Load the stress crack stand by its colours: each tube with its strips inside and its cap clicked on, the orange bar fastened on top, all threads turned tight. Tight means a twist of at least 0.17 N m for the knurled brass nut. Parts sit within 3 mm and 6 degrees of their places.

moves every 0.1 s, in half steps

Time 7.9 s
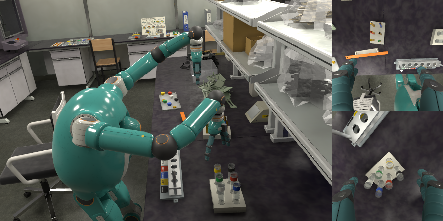C524 R543670521500600500568500573126t500425646i512574647m488574647e490634473 L534625627499600500492500400126t500575645i512426647m488426647e483600669

R499506502t500511500i500489500m500489500
R499512504t500512500i500488500m500488500e499498498
R498514506t500510499i500489499m500489499e499494498
R499514504t500507499i500490499m500490499e499494498
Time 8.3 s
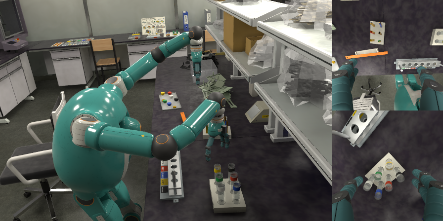C524 R543672522500600500568500573107t500437646i512561647m488561647e490633473 L534625627499600500492500400126t500575645i512426647m488426647e483600669

R499518504t500506500i500489500m500489500 L500500500
R499520504t500506500i500488500m500488500
R499524502t500506500i500487500m500487500
R499526502t500508500i500488500m500488500
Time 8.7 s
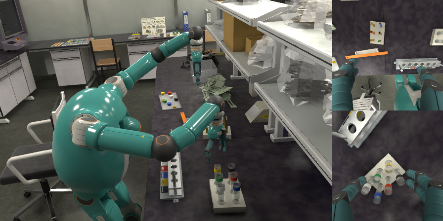C524 R543677523500600500568500573085t500445646i512547647m488547647e489635472 L534625627499600500492500400126t500575645i512426647m488426647e483599669

R499528502t500508500i500488500m500488500
R499530502t500509500i500488500m500488500
R499526502t500509500i500489500m500489500
R500524500t500509500i500495500m500495500
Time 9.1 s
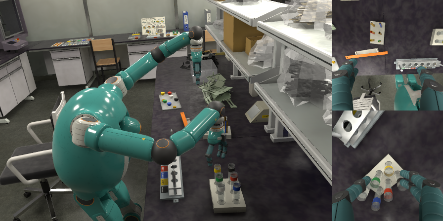C524 R543683523500600500568500573061t500455646i512533647m488533647e489638472 L534625627499600500492500400126t500575645i512426647m488426647e483599669

R500520500t500509500i500496500m500496500
R500516500t500512500
R498516499t500506499i500494499m500494499
R498516499t500501500i500499500m500499500
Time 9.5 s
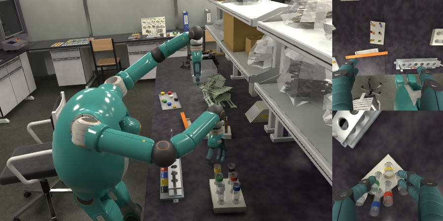C524 R543687523500600500568500573045t500467645i512529646m488529646e489640472 L534625627499600500492500400126t500575645i512426647m488426647e483599669

R500510500t500504500i500498500m500498500
Rt500515497i500491498m500491498
Rt500501500i500501500m500501500
Rt500499501
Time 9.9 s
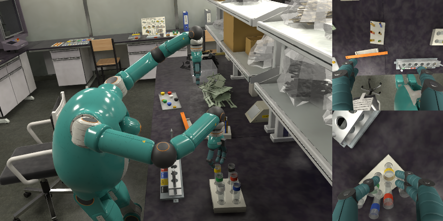C524 R543688523500600500568500573032t500475644i512524645m488524645e489641472 L534625627499600500492500400126t500575645i512426647m488426647e483599669

hold
R502504499502500499500
R504508499
R502518499
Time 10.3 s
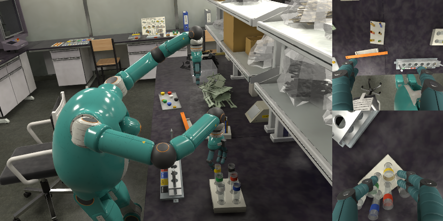C524 R543689523501600501568499573041t500470646i512529646m488529646e488642472 L534625627499600500492500400126t500575645i512426647m488426647e483599669

R500526500
R500524500
R500516500
R500508500
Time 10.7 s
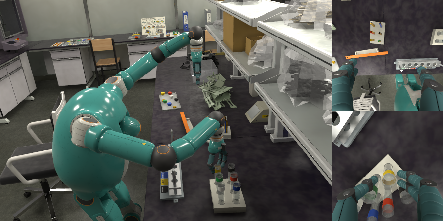C524 R543694523501600501568499573041t500470646i512529646m488529646e488644472 L534625627499600500492500400126t500575645i512426647m488426647e483599669

hold
hold
Rt500503499i500498500m500498500
Rt500512499i500490500m500490500
Rt500513500i500489500m500489500
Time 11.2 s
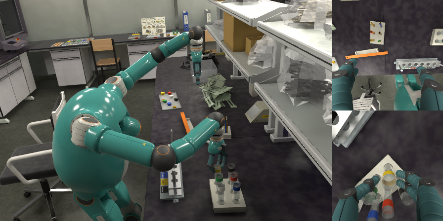C524 R543694523501600501568499573030t500477645i512524646m488524646e488644472 L534625627499600500492500400126t500575645i512426647m488426647e483599669

Rt500505500i500495500m500495500
Rt500511496i500491497m500491497
Rt500523489i500483493m500482493
R500498500t500531482i500476489m500475489
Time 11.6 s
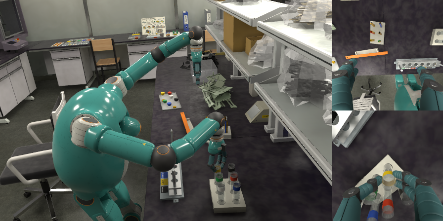C524 R543694523501600501568499573020t500482644i512519645m488520646e488644472 L534625627499600500492500400126t500575645i512426647m488426647e483599669

R500480500t500530483i500477490m500474489
R500456500t500530483i500476490m500473488
R491430502t500529484
R478412506m500472488e503452490
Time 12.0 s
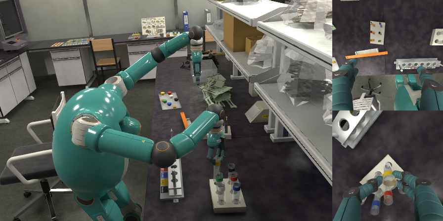C524 R542683523501600501568498573018t500483644i512518645m488520646e488640471 L534625627499600500492500400126t500575645i512426647m488426647e483599669

R453416514i500476490e497440481
R426436521e488434470
R408460524e484452469
R399480528e487480473
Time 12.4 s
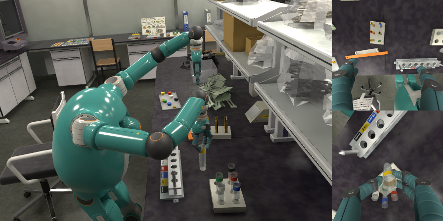C524 R525670528502600501568498573018t500483644i512518645m488520646e486627465 L534625627499600500492500400126t500575645i512426647m488426647e483599669

R396496529e489498480
R394504529e491502487
R396512529
R401524528
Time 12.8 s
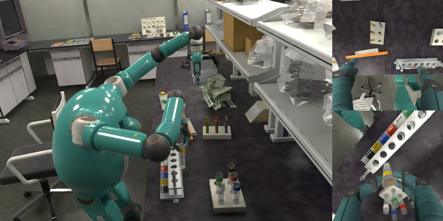C524 R502672534502600501568498573018t500483644i512518645m488520646e484627462 L534625627499600500492500400126t500575645i512426647m488426647e483599669

R428534521
R459542512
R482530505
R493512502501500502500
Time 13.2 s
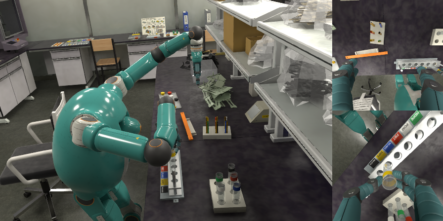C524 R494678537501600501568499573018t500483644i512518645m488520646e485632462 L534625627499600500492500400126t500575645i512426647m488426647e483599669

hold
R502500501
hold
R502504501501500496500
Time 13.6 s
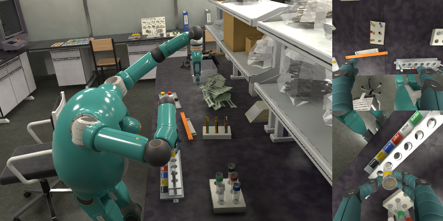C524 R494679537501600501568499573018t500483644i512518645m488520646e484632462 L534625627499600500492500400126t500575645i512426647m488426647e483599669

R502512501505500491500
R502518501504500493500
R500522500
R500532500
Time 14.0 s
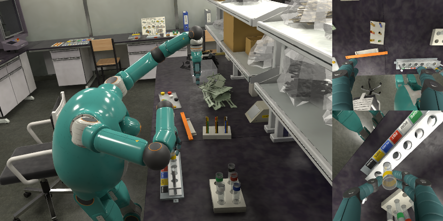C524 R495682537505600503568494573018t500483644i512518645m488520646e483634461 L534625627499600500492500400126t500575645i512426647m488426647e483599669

R500542500
R500542500
R500536500
R500526500
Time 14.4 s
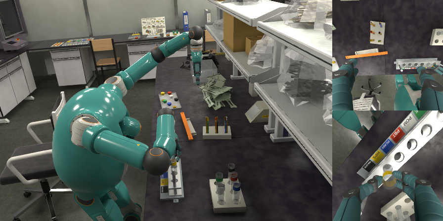C524 R495692537505600503568495573018t500483644i512518645m488520646e483640461 L534625627499600500492500400126t500575645i512426647m488426647e483599669

R500518500
R500510500
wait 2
Rt500518492i500485495m500482494
Rt500503499i500497499m500497499
Rt500499500i500501500m500501500
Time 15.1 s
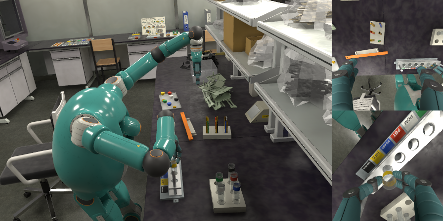C524 R495693537505600503568494573021t500482644i512519646m488521646e482641461 L534625627499600500492500400126t500575645i512426647m488426647e483599669

Rt500498500i500502500m500502500
Rt500497500i500503500m500503500
Rt500493500i500506500m500506500
Rt500491501i500509500m500508500
Rt500492501i500507501m500505500
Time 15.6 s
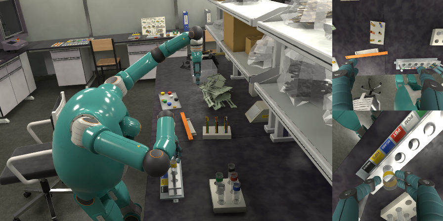C524 R495694537505600503568495573034t500475644i512525646m488527646e482641461 L534625627499600500492500400126t500575645i512426647m488426647e483599669

hold
hold
hold
hold
R502492501
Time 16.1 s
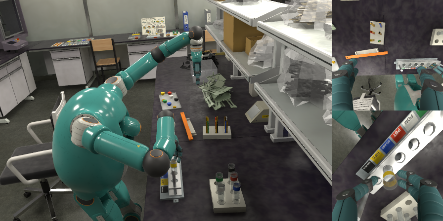C524 R495694537505600503568495573042t500470645i512529647m488529646e482641461 L534625627499600500492500400126t500575645i512426647m488426647e483599669

R500472500
R510452494
R533444480
R557450466498500501500
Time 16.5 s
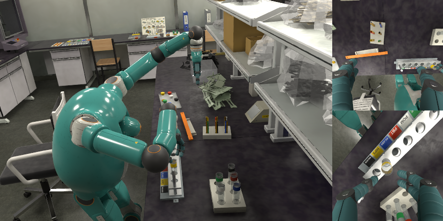C524 R499683534505600503568495573042t500470645i512529647m488529646e482636459 L534625627499600500492500400126t500575645i512426647m488426647e483599669

R575470454
R583490448499500502500
R586502445499500502500
R587508448498500501500
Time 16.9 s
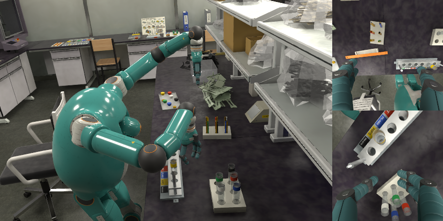C524 R518681522503600502568496573042t500470645i512529647m488529646e480633456 L534625627499600500492500400126t500575645i512426647m488426647e483599669

R587512448498500501500
R587514448498500501500
R585516449498500501500
R575520454e514498518
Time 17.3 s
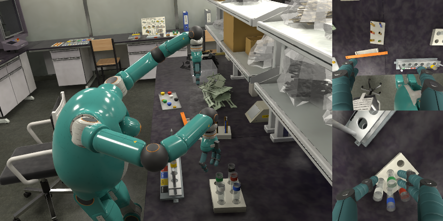C524 R536684511500600501568499573042t500470645i512529647m488529646e482634458 L534625627499600500492500400126t500575645i512426647m488426647e483599669

R555524466498500499500
R535520479
R515512492
hold
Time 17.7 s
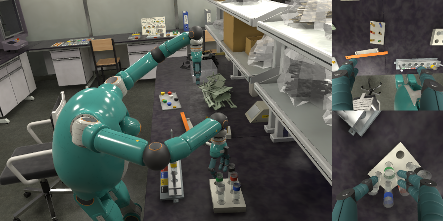C524 R543688507500600501568499573042t500470645i512529647m488529646e483634461 L534625627499600500492500400126t500575645i512426647m488426647e483599669

hold
hold
R501502502
R503508503
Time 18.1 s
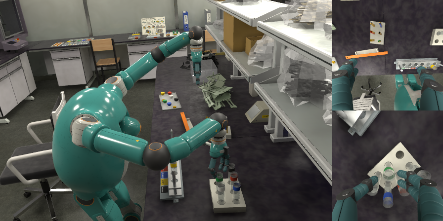C524 R543688507501600500568499573042t500470645i512529647m488529646e483635461 L534625627499600500492500400126t500575645i512426647m488426647e483599669

R501518502
R499526502
R500522500
R500514500
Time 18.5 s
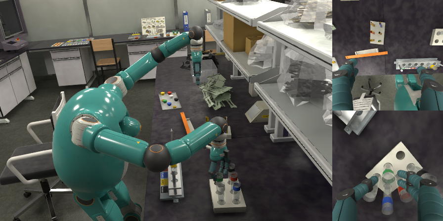C524 R543693508501600500568499573042t500470645i512529647m488529646e483637461 L534625627499600500492500400126t500575645i512426647m488426647e483599669

R500506500
hold
hold
Rt500507500i500491500m500492500
Rt500511500i500488500m500489500
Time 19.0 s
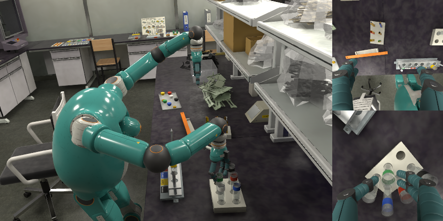C524 R543693508501600500568499573035t500474645i512525647m488526646e483637461 L534625627499600500492500400126t500575645i512426647m488426647e483599669

Rt500511500i500488500m500488500
Rt500503499i500497499m500497499
Rt500514495i500489496m500490497
Rt500526487i500480491m500481492
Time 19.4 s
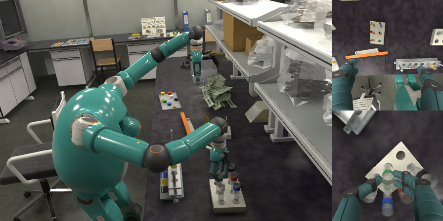C524 R543693508501600500568499573020t500481644i512518646m488519646e483637461 L534625627499600500492500400126t500575645i512426647m488426647e483599669

R500488500t500531483i500475488m500476489
R500464500i500475489
R492444514500502500500t500529484i500474488m500475489
R477436539500504500500t500529484
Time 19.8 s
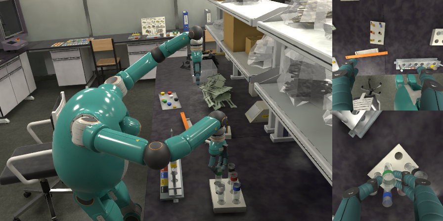C524 R542684510501600501569499572018t500483644i512518646m488519646e484634461 L534625627499600500492500400126t500575645i512426647m488426647e483599669

R461442564500508500500i500473488m500474489
R452462582500510500500
R448478591502510499500e517488528
R445486595502510499500
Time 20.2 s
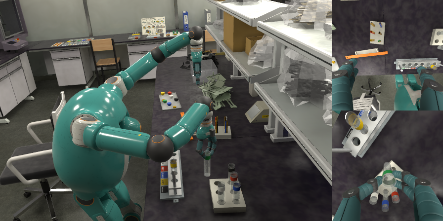C524 R531677528502600501574498567018t500483644i512518646m488518646e487630466 L534625627499600500492500400126t500575645i512426647m488426647e483600669

R445490593500512500500
R445492595500512500500
R445496595502510501500
R446496595502510499500
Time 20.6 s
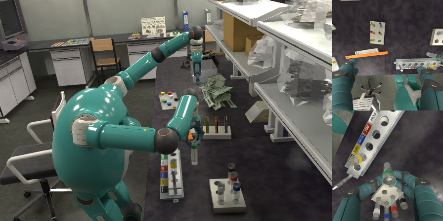C524 R519675549502600501579497561018t500483644i512518646m488518646e492630477 L534625627499600500492500400126t500575645i512426647m488426647e483600669

R447498593502512499500
R445500593502512499500
R445500595502510499500
R444500597500510500500e510490584
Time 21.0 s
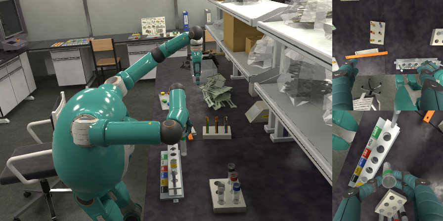C524 R507675570504600501584496554018t500483644i512518646m488518646e496630493 L534625627499600500492500400126t500575645i512426647m488426647e483600669

R445502595500512500500
R447504593502512499500
R453510580502510499500
R465514559501508498500
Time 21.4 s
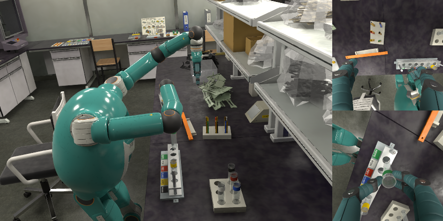C524 R495677589505600501588495547018t500483644i512518646m488518646e496629512 L534625627499600500492500400126t500575645i512426647m488426647e483599669

R480514534
R492506514502502501500
hold
hold
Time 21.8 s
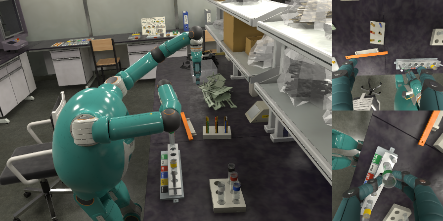C524 R494678592505600501589495545018t500483644i512518646m488518646e495630517 L534625627499600500492500400126t500575645i512426647m488426647e483599669

hold
R501504496
R504510493
R504516495
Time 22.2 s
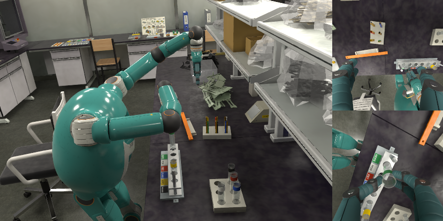C524 R494680591505600502589495545018t500483644i512518646m488518646e495631516 L534625627499600500492500400126t500575645i512426647m488426647e483599669

R501522498
R500534500
R500544500
R500542500
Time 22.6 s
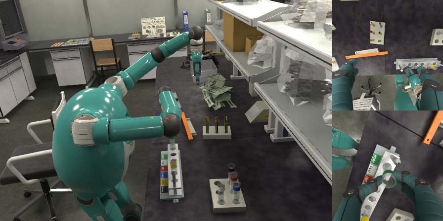C524 R494688591505600502589495545018t500483644i512518646m488518646e495635515 L534625627499600500492500400126t500575645i512426647m488426647e483599669

R500534500
R500524500
R500518500
Rt500528485i500474488
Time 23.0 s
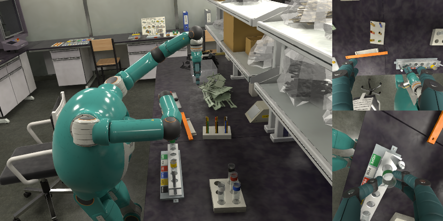C524 R494693591505600502589495545018t500483644i512518646m488518646e495638515 L534625627499600500492500400126t500575645i512426647m488426647e483599669

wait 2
Rt500522490i500480492m500480492
Rt500508497i500493498m500493498
Rt500499500i500501500m500501500
Rt500498500i500502500m500502500
Rt500497500i500503500m500503500
Rt500497500i500504500m500504500
Rt500491501i500509500m500508500
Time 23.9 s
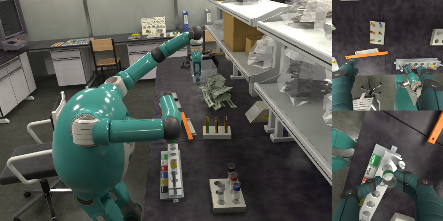C524 R494693591505600502589495545028t500478644i512523646m488523646e495638515 L534625627499600500492500400126t500575645i512426647m488426647e483599669

hold
Rt500494501i500505500
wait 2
Rt500499500
R500496500
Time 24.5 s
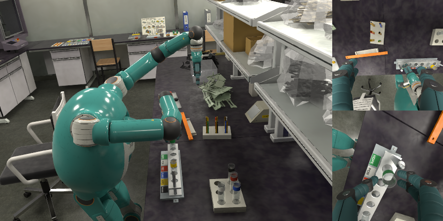C524 R494693591505600502589495545041t500471645i512529646m488529646e495638515 L534625627499600500492500400126t500575645i512426647m488426647e483599669

R501478498
R505458491
R520458460499496502500
R536472425498492501500
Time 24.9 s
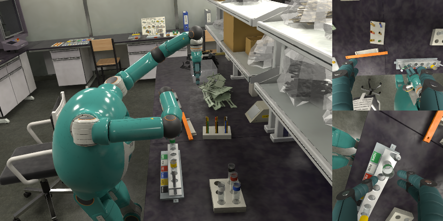C524 R496686587505600501589495546042t500470645i512529646m488529646e496635511 L534625627499600500492500400126t500575645i512426647m488426647e483599669

R545484407499490502500
R547488405499490502500e499488408
R547490405498492501500
R547492405498492501500
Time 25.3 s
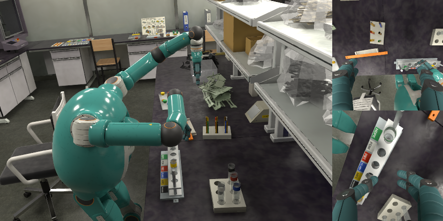C524 R506682566504600501585496552042t500470645i512529646m488529646e495633491 L534625627499600500492500400126t500575645i512426647m488426647e483600669

R546494403499490502500
R546494403499490502500
R548494403498490501500
R547494405498490499500
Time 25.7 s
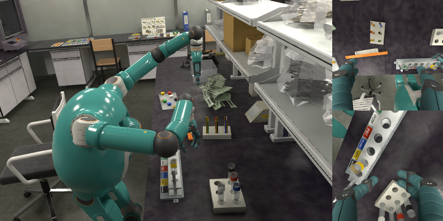C524 R517681545502600501581497559042t500470645i512529646m488529646e490632474 L534625627499600500492500400126t500575645i512426647m488426647e483600669

R547498405500492500500
R547498405499492502500
R548498403498490501500
R548498403498490501500
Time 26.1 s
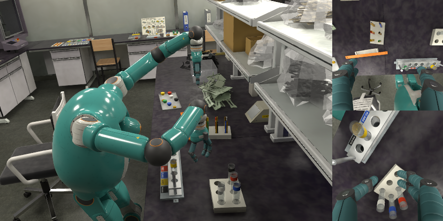C524 R527680523501600501577498564042t500470645i512529646m488529646e484631461 L534625627499600500492500400126t500575645i512426647m488426647e483600669

R546502403498490501500
R545506405498490499500e478492469
R547510407500490500500e482494476
R543518412500490500500e488500484
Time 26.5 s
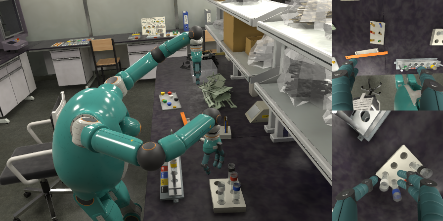C524 R538681502501600501572499570042t500470645i512529646m488529646e479630454 L534625627499600500492500400126t500575645i512426647m488426647e483599669

R533530434498492501500
R519532462498494499500
R509520484
hold
